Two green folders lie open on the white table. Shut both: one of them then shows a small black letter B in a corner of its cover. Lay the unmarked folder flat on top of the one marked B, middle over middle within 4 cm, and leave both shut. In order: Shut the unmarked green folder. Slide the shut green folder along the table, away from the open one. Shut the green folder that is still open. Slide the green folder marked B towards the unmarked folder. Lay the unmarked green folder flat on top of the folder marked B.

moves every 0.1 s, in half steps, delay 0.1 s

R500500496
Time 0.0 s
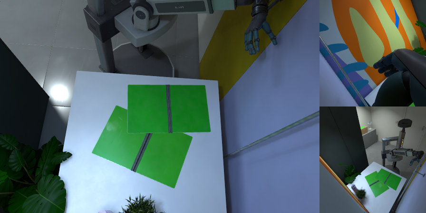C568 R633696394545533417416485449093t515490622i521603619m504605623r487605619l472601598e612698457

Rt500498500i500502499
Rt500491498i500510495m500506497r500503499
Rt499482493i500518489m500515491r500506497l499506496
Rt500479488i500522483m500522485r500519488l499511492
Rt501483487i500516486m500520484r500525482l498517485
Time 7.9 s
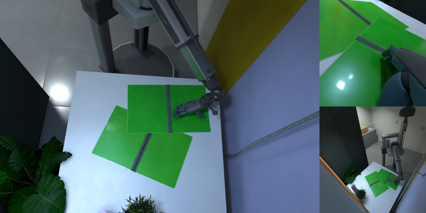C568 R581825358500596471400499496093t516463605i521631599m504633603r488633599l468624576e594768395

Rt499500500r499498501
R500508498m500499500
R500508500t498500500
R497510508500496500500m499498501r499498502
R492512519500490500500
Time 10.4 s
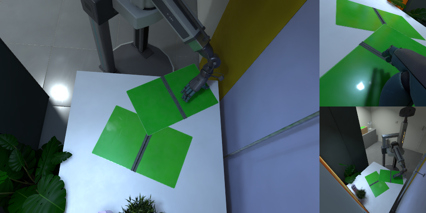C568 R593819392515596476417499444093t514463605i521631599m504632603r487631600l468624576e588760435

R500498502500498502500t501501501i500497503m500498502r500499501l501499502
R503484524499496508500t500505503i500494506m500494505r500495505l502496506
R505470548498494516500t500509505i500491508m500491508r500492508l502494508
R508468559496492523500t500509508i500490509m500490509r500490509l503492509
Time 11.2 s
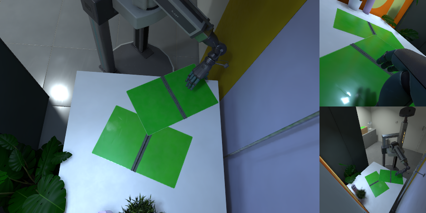C568 R594811408496596473424480438093t515479617i521613614m504615617r487615613l471611592e594757450

R511494551495494525500t500505501i500489505m500489504r500489505l500491506
R515496549495494525500t500503501i500490504m500489502r500489503l500492505
R515500549495494525500t500506503i500490503m500490501r500490501l501492504
R517504546495494525500t500508502i500492502m500491500r500490500
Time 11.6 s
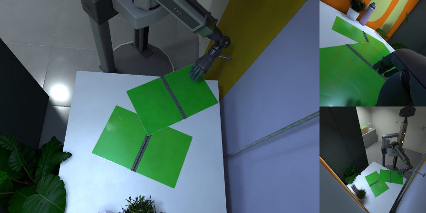C568 R596809420481593468432464436093t515487620i521600620m504601623r488601620l472600599e600760461

R519508546495494525500t500509501i500492502m500490500r500490500l500497502
R521512546494494523500t500509500i500492501m500490500r500490500
R521514548492496523500t500508500i500491501m500489500r500489500
R521518546492496523500t500509500i500490500m500489500r500489500l500497501
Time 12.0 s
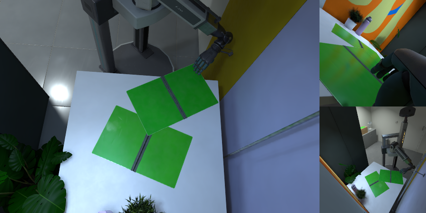C568 R600810430466586462443449436075t515498622i521589623m504588623r488588620l472596602e608767472

R520520540492496521500t500510500i500493500m500490500r500490500l500494502
R512514523t500511500i500493500m500495500r500496500l500492503
Rt500510500i500495500m500497500r500497500l500498501
R500500498t500509500i500496500l500504499
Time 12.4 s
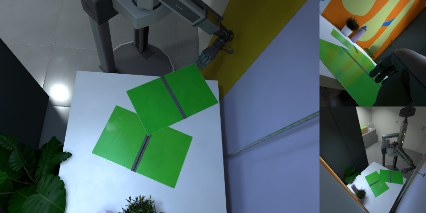C568 R603813437457580457451440437051t515512622i521578623m504577623r488578620l472589604e614776480

R500500498500500500500t500501500l500502499
Rt501510498i500492499m500495499l500497501
Rt500499500i500499500m500499500l500498501
Rt500502500i500502500m500501500l500496501
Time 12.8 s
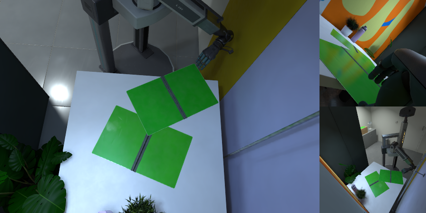C568 R603813437457580457451440437040t516519621i521573622m504574622r488577620l472589604e614776480

R500500496500500498500t499500500i500501500m500501500l501495502
R501500492495502492500t501513498i500493500m500497500l501492502
R499508488493504489500t500499500i500501500m500501500l500504499
R497536488495502490500t500501500i500501500m500501500l500503499
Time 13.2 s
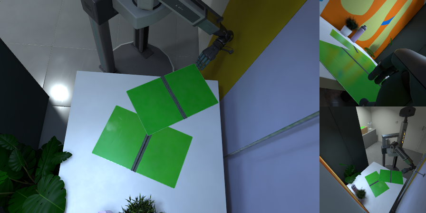C568 R603814436460580455447440440034t516524621i521571623m504574622r488577620l472584606e614776480

R493560487t499495501i500505500l500495501
R484552480500500500500l499494502
R475530469
R466512461l500497501
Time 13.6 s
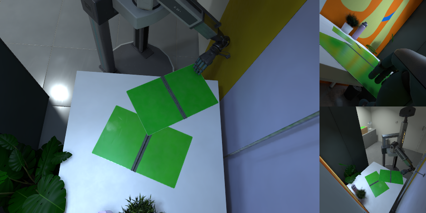C568 R600823433461580454446440441041t515520622i521576623m504576622r488577620l472581606e613784478

R465496459504500502500
R477474472517504504500
R492458485529508507500
R499450488535508510500
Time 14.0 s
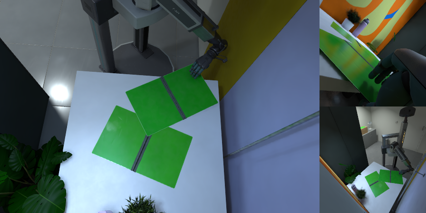C568 R595819427458584465446446436042t515519622i521576623m504576622r488577620l472579607e608778469

R497450486537506512500
R493450487537504512500
R491450487537504512500
R486452485537502512500
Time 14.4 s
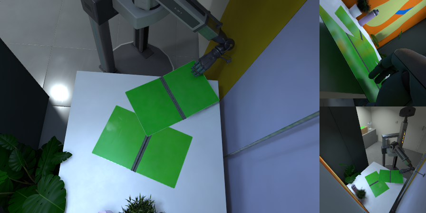C568 R593810425451586487447459426042t515519622i521576623m504576622r488577620l472579607e609767462

R484452484537500512500
R480452480539500510500
R476450478539500508500
R469448475538498502500
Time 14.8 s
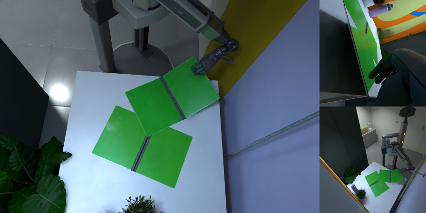C568 R589799423445582512449478417042t515519622i521576623m504576622r488577620l472579607e608754452

R465448474538498498500
R461452474538500494500
R459458474537500490500
R459464472537500488500
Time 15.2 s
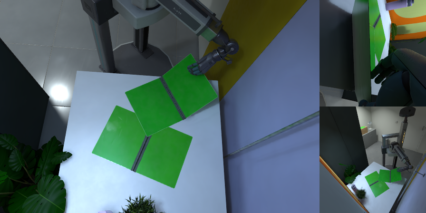C568 R581788418448577537449507414042t515519622i521576623m504576622r488577620l472579607e598738438

R459468472537498488500
R459472472537498486500
R457474470537498486500
R452476469537498486500
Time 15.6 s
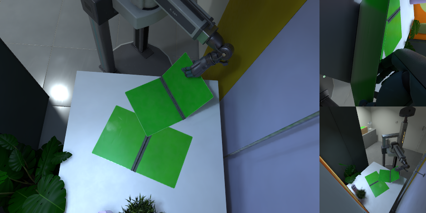C568 R573782414454570554452532418042t515519622i521576623m504576622r488577620l472579607e590731428

R446478468535498484500
R433480461533498484500
R421484454529500487500
R412490451519510488500
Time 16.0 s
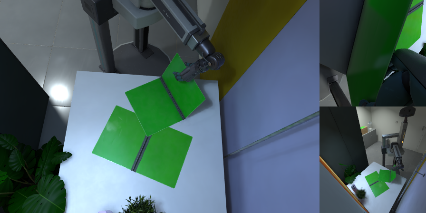C568 R558776406462558572459559430042t515519622i521576623m504576622r488577620l472579607e571725410

R413498453509520491500
R423504460501530492500
R436508469497536492500
R447512473495538492500
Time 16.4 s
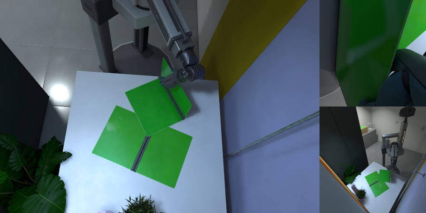C568 R544776399479557579452565441042t515519622i521576623m504576622r488577620l472579607e557724400

R451514475493538493500
R453516477493536495500
R453518479491536493500
R451524477491536493500
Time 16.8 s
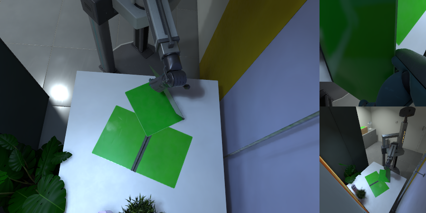C568 R533780393508562578440566454042t515519622i521576623m504576622r488577620l472579607e537725393

R445532476489536491500
R439548472485532490500
R433562471482528486500
R433574471478526484500
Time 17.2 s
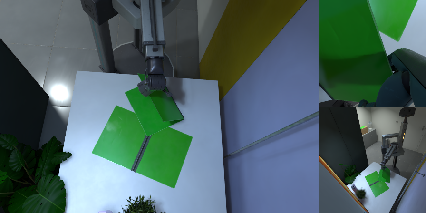C568 R523788388529566569436567463042t515519622i521576623m504576622r488577620l472579607e524729391

R439580474476526484500
R454580481476524484500
R466578487478522486500
R475570493479518488500
